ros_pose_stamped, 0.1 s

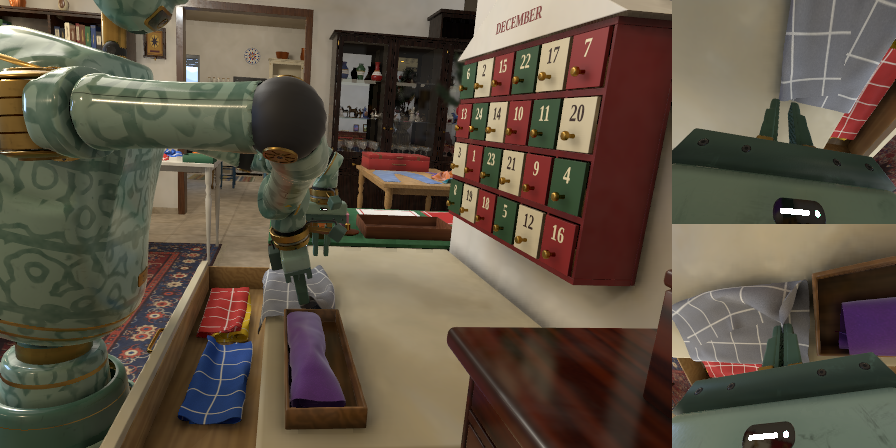R 471 -23 786, 21 26 -94, 7 -97 -25, 3. L 525 236 804, 0 -1 -100, -100 1 0, 14. Base. Camera 414 -885 1118, 12 97 -21, 99 -11 6
right_pose: {position: {x: 0.4705, y: -0.0225, z: 0.7858}, orientation: {x: -0.985, y: -0.020, z: -0.111, w: 0.128}}
right_gripper: {position: 0.0025}
left_pose: {position: {x: 0.5251, y: 0.2357, z: 0.8036}, orientation: {x: 0.704, y: -0.711, z: 0.004, w: 0.002}}
left_gripper: {position: 0.0140}
base: {forward: 0.0000, left: 0.0000, turn_left: 0.000}

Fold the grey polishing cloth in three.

right_pose: {position: {x: 0.4657, y: -0.0302, z: 0.7870}, orientation: {x: -0.986, y: -0.019, z: -0.120, w: 0.112}}
right_gripper: {position: 0.0000}
left_pose: {position: {x: 0.5253, y: 0.2355, z: 0.8037}, orientation: {x: 0.704, y: -0.711, z: 0.004, w: 0.002}}
